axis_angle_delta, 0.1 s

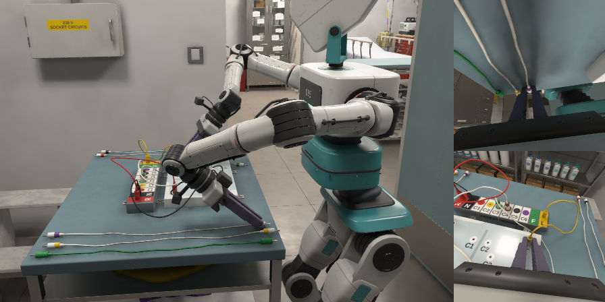R 538 -153 55, 67 2 -74, 5 -100 2, 13. L 352 251 19, -74 2 -67, -3 -100 1, 13. Base. Camera 530 1158 523, -11 -94 -32, -99 12 -2

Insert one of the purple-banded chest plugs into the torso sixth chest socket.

right position: 0.0 0.0 0.0; rotation: 0.00 -1.00 0.00 0.5; gripper: 2.3
left position: -0.1 0.0 0.0; gripper: 0.0
base: 0.0 0.0 0.0
